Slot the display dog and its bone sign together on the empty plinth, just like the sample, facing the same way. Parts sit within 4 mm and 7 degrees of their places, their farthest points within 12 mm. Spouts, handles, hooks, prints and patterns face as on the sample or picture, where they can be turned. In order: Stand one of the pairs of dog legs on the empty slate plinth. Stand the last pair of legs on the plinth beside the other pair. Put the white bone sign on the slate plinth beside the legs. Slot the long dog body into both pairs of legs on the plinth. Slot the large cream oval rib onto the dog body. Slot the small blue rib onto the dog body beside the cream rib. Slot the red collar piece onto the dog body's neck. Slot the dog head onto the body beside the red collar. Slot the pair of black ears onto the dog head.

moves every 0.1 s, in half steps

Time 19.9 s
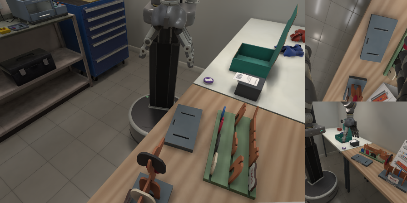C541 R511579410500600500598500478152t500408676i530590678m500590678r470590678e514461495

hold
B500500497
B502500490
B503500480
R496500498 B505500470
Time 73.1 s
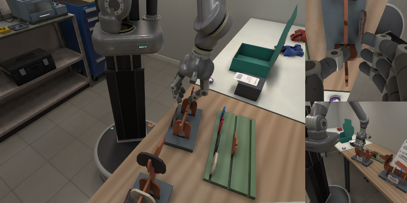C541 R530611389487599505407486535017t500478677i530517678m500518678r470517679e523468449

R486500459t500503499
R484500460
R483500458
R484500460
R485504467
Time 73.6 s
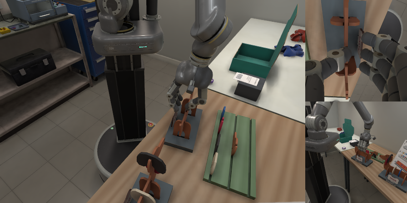C541 R526611378487599506407486535015t500480676i530517678m500518678r470517679e524470441

R489512474
R495516486
R499518496
R500516500
R500514500
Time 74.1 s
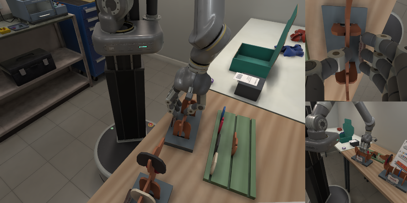C541 R525615375488599505407487535013t500482675i530517678m500518678r470517679e526473437

hold
hold
Rt500496502
R494510503
R494506503t500492503i500503500m500503500r500503500
R496490501t500491503
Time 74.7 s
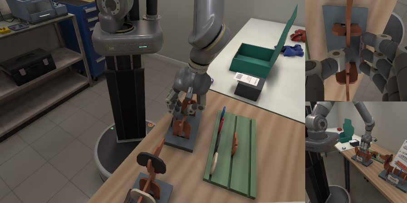C541 R525614375488599505407487535015t500481675i530518678m500519678r470518679e526472437

R499468496t500490503i500503500
R516444474t500496501m500501500
R531436449500502500500t500501499
R545456425500504500500
R554480408
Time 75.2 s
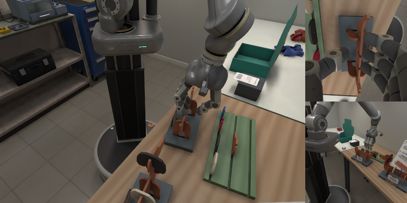C541 R533602362488599505408487537021t500476676i530520678m500521678r470520679e525471436

R558496404499502499500
R555506407499504496500
R551526414t500501500
R546550421497502497500
R536576442
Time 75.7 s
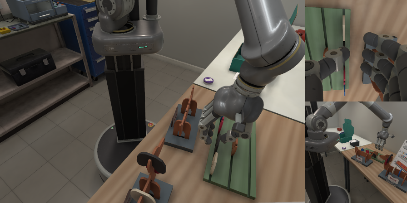C541 R547609339489599505409488539020t500477676i530520678m500521678r470520679e534488419

R522588465
R509574483
R503552494
R500526500
R499508501499502499500
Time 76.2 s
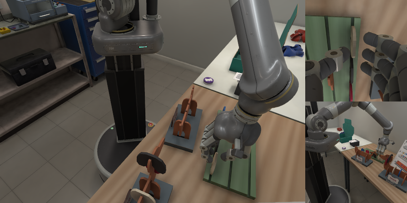C541 R549624335489599505409488539020t500477676i530520678m500521678r470520679e538500412

hold
hold
R500510500
R500522500t500504500i500496500m500496500r500494499
R500528500t500505500i500495500m500495500
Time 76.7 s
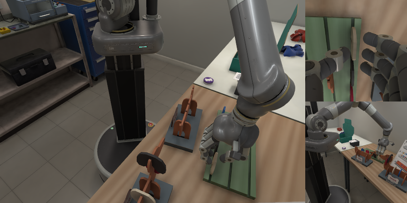C541 R549627335490599505409489540017t500479676i530519678m500519678r470518678e539501412

R500526500t500505500m500495500r500494500
R500522500t500505500i500495500m500495500r500495500
R500518500t500505500i500495500m500495500r500495500
R500510500t500505500i500495500m500495500r500494500
R499504501t500505500i500495500m500495500r500495500
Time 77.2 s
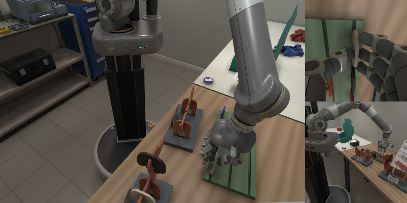C541 R549632335490599504409489540004t500485676i530512678m500512678r470511679e540505410

Rt500500499i500495500m500494500r500499500
Rt500506498i500497499m500497499r500496499
R500498500t500518492i500492496m500492496r500490496
R500480500t500529485i500487494m500487493r500485493
R500456500t500531482i500485492m500485492r500483491
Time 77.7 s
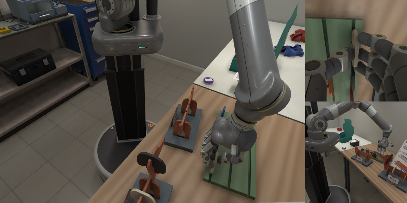C541 R549629335490599504409489540000t500487676i530511678m500510678r470509678e540504411

R498428504500496500500t500531482i500484492m500484492r500482491
R497408511500490500500t500530483r500483492
R495400521500482500500
R491406531501474501500
R489426538501468501500
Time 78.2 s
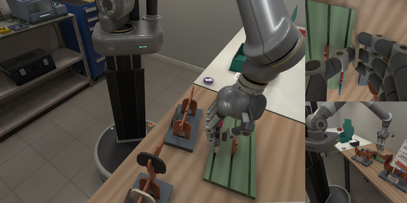C541 R548605341490599502404489525000t500487675i530511678m500510678r470509678e533487420

R486446541501464501500
R487464542501462501500
R487474542501462501500
R487484542501464501500
R487490542500464500500
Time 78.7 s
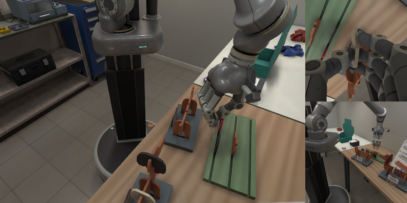C541 R544597352489599498401489489000t500487675i530511678m500510678r470509678e524473429

R489494544500464500500
R489498544501464501500
R489500541501464501500
R487500539501464501500
R487498542501464499500
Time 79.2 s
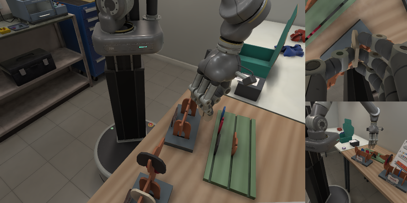C541 R541596364490599495411489455000t500487675i530511678m500510678r470509678e516465436

R486498543501464499500
R486500543500464500500
R487500542501464501500
R489500541501464501500
R486500541500464500500
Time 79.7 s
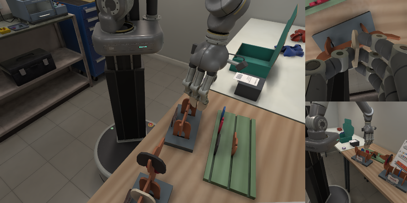C541 R537596376492599492432489427000t500487675i530511678m500510678r470509678e506458440

R487500542500464500500
R487500542500464500500
R487506542500466500500
R488510536503468500500
R491514528503476500500
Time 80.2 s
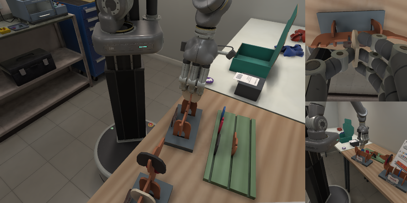C541 R534598386496599491459490409000t500487675i530511678m500510678r470509678e497454443

R495516518500484500500
R497512508500492500500
hold
hold
hold
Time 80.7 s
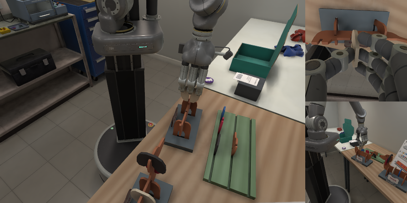C541 R534600388496599490464490407000t500487675i530511678m500510678r470509678e497454443

R501506501497496500500
R503514503496494501500
R501516501496496501500
R501516499
R500518500
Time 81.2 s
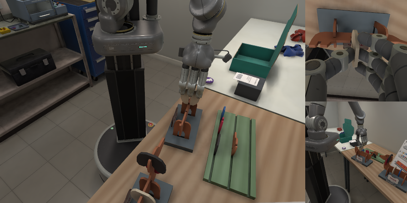C541 R534604388496599488467487406000t500487675i530511678m500510678r470509678e500455443

R500522500
R500524500
R500528500
R500528500
R497528500
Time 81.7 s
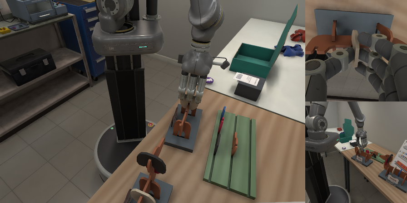C541 R534610388496599487467487406000t500487675i530511678m500510678r470509678e506458441

R497526500
R500524500
R500516500
R500508500
hold
hold
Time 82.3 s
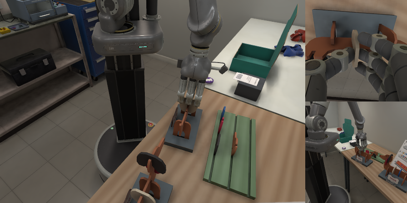C541 R534614388496599488467487406000t500487675i530511678m500510678r470509678e509460439

Rt500515493i500491497m500491497r500491497
R500500500t500501500i500499500m500499500r500499500
Rt500498500i500501500m500501500r500501500
Rt500497500i500503500m500503500r500503500
Rt500497499i500504499m500504499r500504499
R500498500t500495500i500505500m500505500r500507500
R500482500t500494501r500506500e492494515
R499466499t500496500r500504500
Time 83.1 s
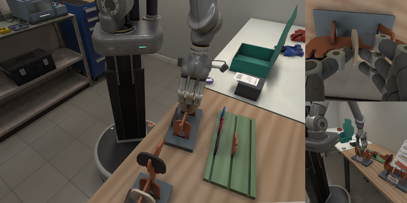C541 R534611388496599488467487406012t500481676i530517678m500516678r470517678e508459440

R496460493t500499500
R492466486m500501500
R493490484499500501500
R495512489
R497522494
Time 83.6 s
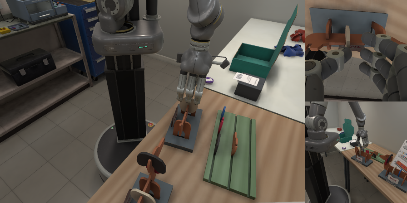C541 R533608385496599487467486407013t500481675i530517678m500517678r470518678e505457441

R500522497
R499522499t500499501
R499524499
R499524499
R499520499t500498502
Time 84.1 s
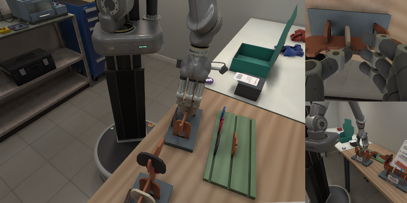C541 R533613385496599487467487406013t500481675i530517678m500517678r470518678e508460439

R499514499t500498502
hold
Rt500497502
Rt500496502
R497506497t500493502i500503500m500503500r500503500
R500492497499498501500t500492502
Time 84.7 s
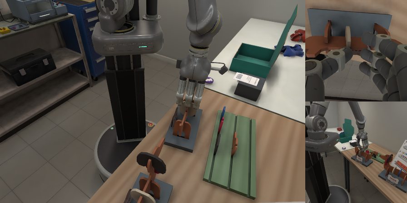C541 R533613385496599487467487406013t500481675i530518678m500518678r470518678e508460438

R503476500499496501500t500492502i500503500m500503500
R515472505499484501500t500496501
R527478508499472501500t500501499
R535488508499466501500
R535496508500464500500
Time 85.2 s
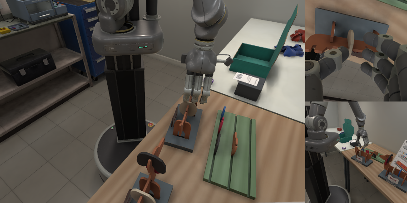C541 R538607386497599486486486402021t500476676i530520678m500520678r470520678e505458441

R535498508499464499500
R532498508499466499500
R534500510500466500500
R535500508500464500500
R535500508499464499500
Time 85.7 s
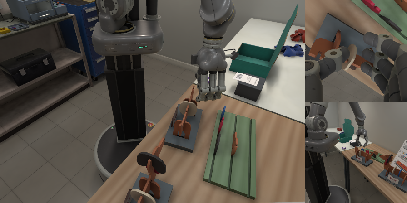C541 R548607389503599485520485403020t500477676i530520678m500520678r470520678e505458440

R532500508499466499500
R532500508500466500500
R535500508500464500500
R535500508501464499500
R534500510500464497500
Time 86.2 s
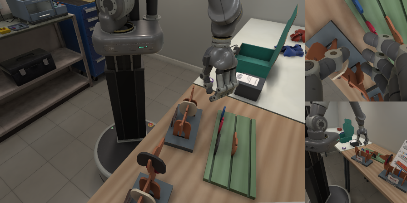C541 R558607391508599487551485416020t500477676i530520678m500520678r470520678e506459436

R534502510499466499500
R534506510500466500500
R535510508500464500500
R534512507500464497500
R532518508500466497500
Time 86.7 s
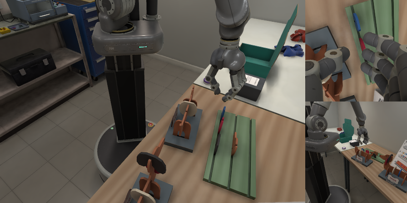C541 R567609394513599489577484438020t500477676i530520678m500520678r470520678e508461432

R532526508500466497500
R532544508500466500500
R530556505500470500500
R518554505500482497500
R507542502500494497500
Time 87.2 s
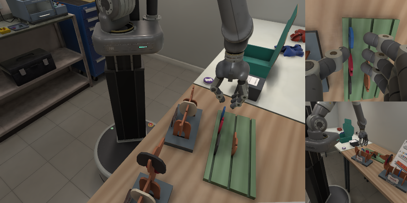C541 R576621396516599493591483461021t500477676i530520678m500520678r470520678e516469423

R499522501
R499506501500500500500
hold
hold
R499512499
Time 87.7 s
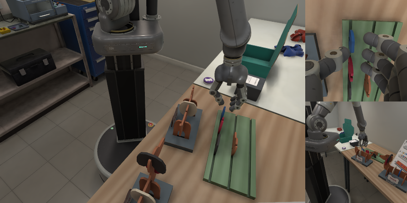C541 R576624396516599493591483462021t500477676i530520678m500520678r470520678e518471422

R497526500500502500500t500504500i500496500m500496500r500496500
R499532501t500505500i500495500m500495500r500495500
R499530501t500505500i500495500m500495500r500495500
R499526501t500505500i500495500m500495500r500495500
R500520500t500505500i500495500m500495500r500495500
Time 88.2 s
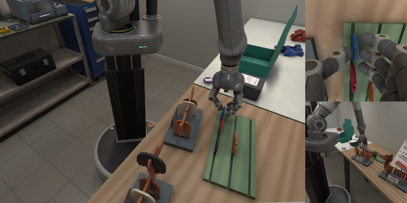C541 R575632396515599493591483461009t500482676i530515678m500515678r470515678e523476420

R501512501t500505500i500495500m500495500r500495500
Rt500505500i500495500m500494500r500495500
Rt500505500i500495500m500494500r500495500
Rt500501499i500500499m500498499r500500499
R500496500t500504498i500499499m500497498r500499499
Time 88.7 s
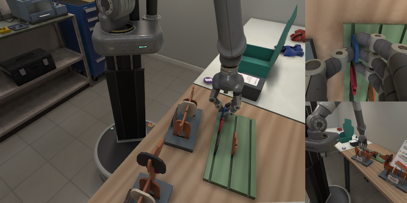C541 R575633396516599493591483461003t500485676i530509678m500512679r470509678e524477420

R500480500t500506497i500499499m500496497r500499499
R499460499t500508496i500498499m500495497r500498499
R496434498500504500500t500507497i500498499m500494498r500498499
R492414497500508500500
R483404494500516500500i500499500m500493498r500499500
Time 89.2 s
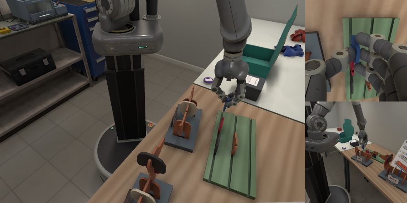C541 R574617395516598492589482457002t500488675i530508677m500513679r470508677e515468424

R475406491500524500500t500505498
R468424489501530501500
R465444486501534501500
R464462485500536500500
R465474486499534501500
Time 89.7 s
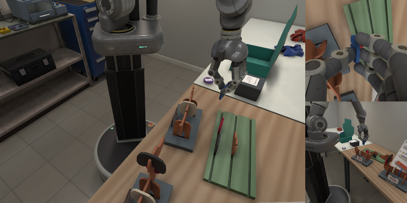C541 R565600392513598488571482432002t500488675i530507677m500513679r470507677e501457434

R465482486500534503500
R465488486501536501500
R465494486500536500500
R464496485499534501500
R465498486499534501500
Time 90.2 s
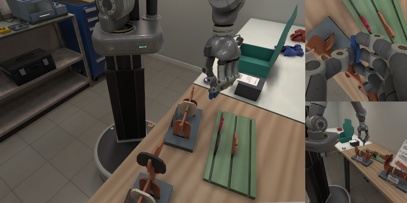C541 R555597388508598485545483412002t500488675i530507677m500513679r470507677e498455438

R465500486500534500500
R464500485500534500500
R464500485499536501500
R465500486499536501500
R465500486500534500500
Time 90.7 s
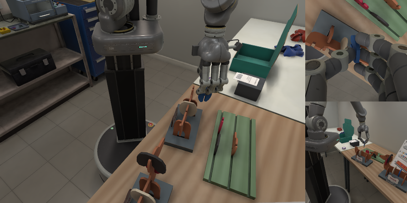C541 R545597384502598482513482402002t500488675i530507677m500513679r470507677e497454440

R462500486500534500500m500492497
R462500486500534500500e505500509
R465500486500534500500e507502507
R466502488500534503500e504502502
R465506486500534503500e506504497
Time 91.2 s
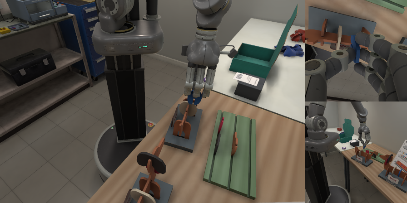C541 R535598380496598483480483404002t500488675i530507677m500512679r470507677e497454441

R468510486500532500500e510504496
R478516491500524500500
R486518494499514501500
R492512497499506501500
hold
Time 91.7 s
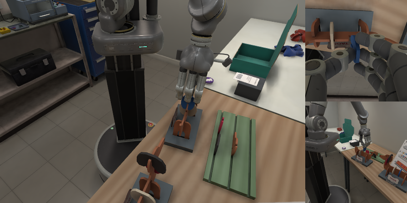C541 R530601378493598484465482408002t500488675i530507677m500512679r470507677e500455440

hold
hold
hold
hold
R501506501497500500500
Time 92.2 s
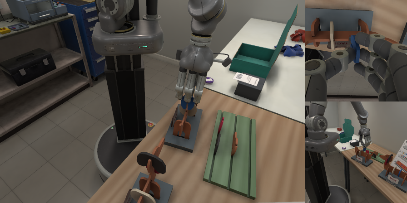C541 R530601378493598483465482408002t500488675i530507677m500512679r470507677e500455440

R504514504494502500500
R504516504
R501516501
R499518499
R497520500
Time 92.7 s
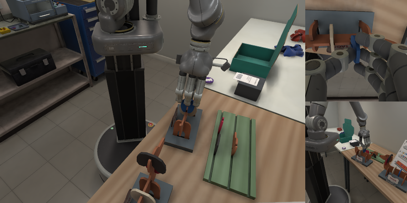C541 R530606378493598481464480409001t500488675i530507677m500513679r470507677e504457440

R500520500t500504499m500491496
R500524500
R500524500
R499524501
R499524501
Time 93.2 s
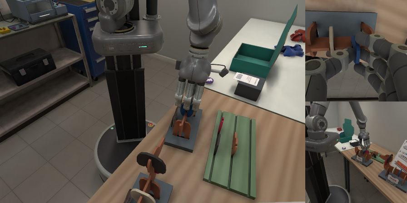C541 R530612379493598481464480409001t500488675i530507677m500512678r470507677e508460437

R500522500
R500514500
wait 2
Rt500503499m500493498r500499500
R500500500t500501500m500498499
Rt500499500i500501500m500501500r500501500
R500500500t500498500i500502500m500502500r500502500
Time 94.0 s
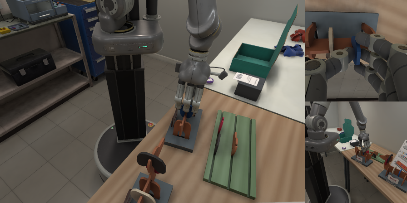C541 R530614379493598481464480409003t500487675i530508677m500514679r470508677e510461436

Rt500496500i500504500m500503500r500504500
R500496500t500495500i500505500m500504500r500505500
R500482500t500493501i500508501r500508501
R499466499t500496500i500507501r500507501
R496458496501500499500
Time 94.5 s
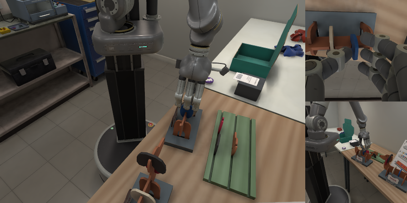C541 R530608378494598481464480409014t500481676i530516678m500518679r470516678e507459438

R493462490504500499500
R494482481509500497500
R494504479510500496500
R495518486
R497520494
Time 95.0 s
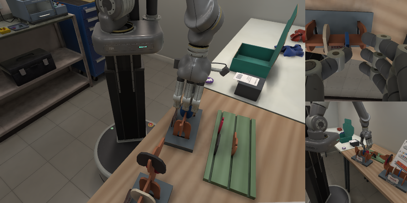C541 R529607375496599487464486408013t500481675i530517678m500518679r470517678e502458433

R500520500
R499524501t500499501
R499526499
R500524500t500498501
R499520501t500498501
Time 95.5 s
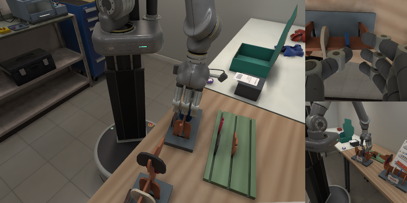C541 R529613375496599487464486408013t500482675i530517678m500518679r470517678e506460430

R500516500t500497501
R500512500t500497502
hold
Rt500495503
Rt500494503
R499508499t500490503i500503500m500503499r500503500
R499492499t500489503
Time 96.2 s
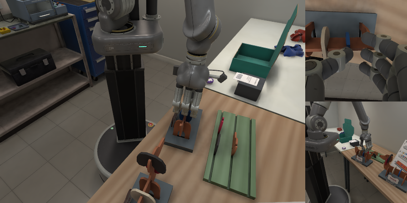C541 R529613375496599487464487408012t500482675i530518678m500518678r470518678e506461429

R501474499499496501500t500489503
R514462500499484501500t500495501m500501500
R524464502500472500500t500502499
R530476502500466500500
R531486501500464500500
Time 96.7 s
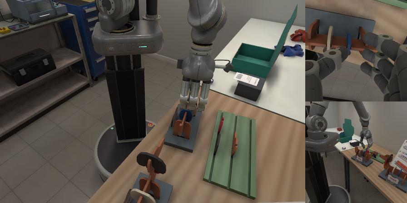C541 R533605375498599486482486403023t500475677i530520678m500521678r470520678e501457433

R532490502500464500500t500502499
R531494504500464500500
R532496502500464500500
R531498501500464500500t500501500
R530498502500464500500
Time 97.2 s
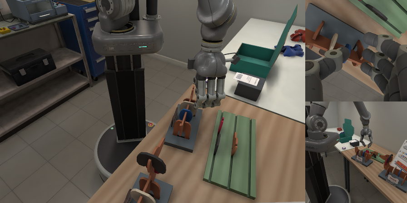C541 R542604376502599486516486402021t500477676i530520678m500521678r470520678e501457431

R531498504501464499500
R532500502501466499500
R531500501500466500500
R531500501500464500500
R530502502500464500500
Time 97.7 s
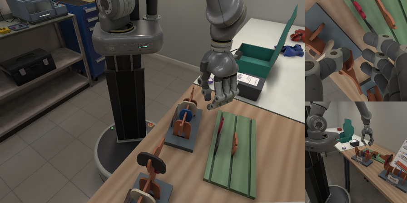C541 R551604376507599488549487414020t500477676i530520678m500521678r470520678e501459427

R530504502500464500500
R531506501500466500500
R532512502501466499500
R531516504501464499500
R530524502500464500500
